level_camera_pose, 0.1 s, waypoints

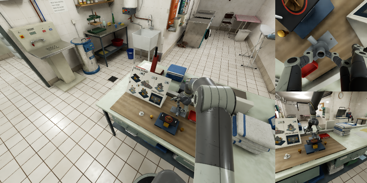R 375 763 535, -1 100 0, -24 0 97, 23, tips 0 -25 175, 30 104 172, 0 21 178, -30 104 173. Camera 873, 0 72 69, 100 0 0
R594691384499600500476500597023t500500500i500500500m500500500r500500500

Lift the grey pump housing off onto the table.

R593699384499600501477499597010t500511496m500483493r500501499
